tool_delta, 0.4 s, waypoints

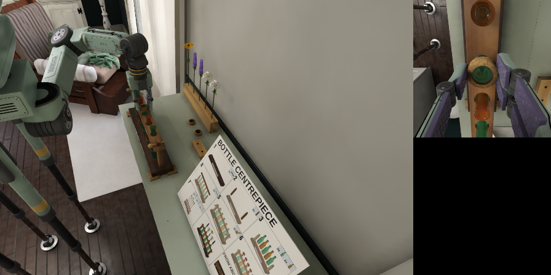R -220 586 768, 0 100 0, 91 0 42, 35. Base. Camera 781, 4 70 71, 100 -6 0

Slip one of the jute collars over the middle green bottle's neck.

R500500510500500500490 B499500500
